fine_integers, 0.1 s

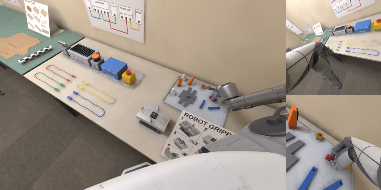R 438 -643 21, 0 0 -100, 60 -80 0, 12, tips 17 38 133, 24 66 135, 6 65 134, -11 45 61. L 473 398 373, 0 0 -100, -100 0 0, 104, tips 9 10 133, 25 -112 135, 6 -113 135, -11 -113 131. Base. Camera 123 -23 726, 56 -18 -81, -30 -95 0
43819,-64287,2133,-29776,-9951,-67,1162,1654,3790,13329,2373,6624,13499,649,6521,13420,-1081,4541,6105,47280,39781,37265,22216,-22201,-40,10370,876,994,13308,2488,-11244,13485,649,-11259,13531,-1133,-11323,13129,0,0,0

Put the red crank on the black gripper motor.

43709,-63018,3913,-29351,-11108,-53,27,1953,7383,11532,2183,4603,12700,559,4745,12540,-1080,4707,6027,47280,39762,37275,22206,-22191,-16,10370,876,993,13308,2488,-11244,13485,649,-11259,13530,-1132,-11322,13129,1,1,0
